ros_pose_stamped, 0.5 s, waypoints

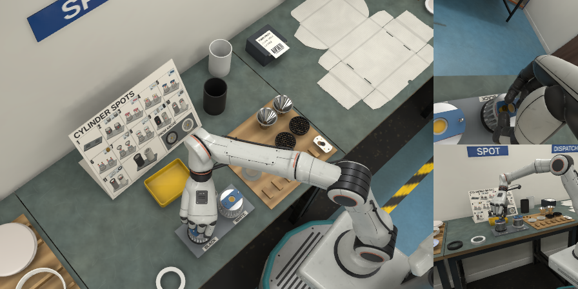R 503 303 90, 2 1 -100, -66 75 0, 8, tips 24 46 155, 25 88 157, 9 62 105, -14 57 94, -31 55 84. Base. Camera 214 678 1566, 26 -36 -89, -76 -65 4
pose: {position: {x: 0.5027, y: 0.3025, z: 0.0895}, orientation: {x: -0.356, y: 0.935, z: 0.001, w: 0.009}}
gripper: {position: 0.0075}
thumb: {thumb_x: 0.0244, thumb_y: 0.0458, thumb_z: 0.1547}
index: {index_x: 0.0249, index_y: 0.0875, index_z: 0.1568}
middle: {middle_x: 0.0093, middle_y: 0.0618, middle_z: 0.1053}
ring: {ring_x: -0.0138, ring_y: 0.0567, ring_z: 0.0941}
little: {little_x: -0.0305, little_y: 0.0554, little_z: 0.0843}
base: {forward: 0.0000, left: 0.0000, turn_left: 0.000}

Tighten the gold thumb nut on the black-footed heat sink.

pose: {position: {x: 0.5020, y: 0.3028, z: 0.0875}, orientation: {x: -0.376, y: 0.927, z: 0.001, w: 0.002}}
gripper: {position: 0.0003}
thumb: {thumb_x: 0.0245, thumb_y: 0.0484, thumb_z: 0.1547}
index: {index_x: 0.0259, index_y: 0.0777, index_z: 0.1569}
middle: {middle_x: 0.0092, middle_y: 0.0619, middle_z: 0.1056}
little: {little_x: -0.0297, little_y: 0.0555, little_z: 0.0839}
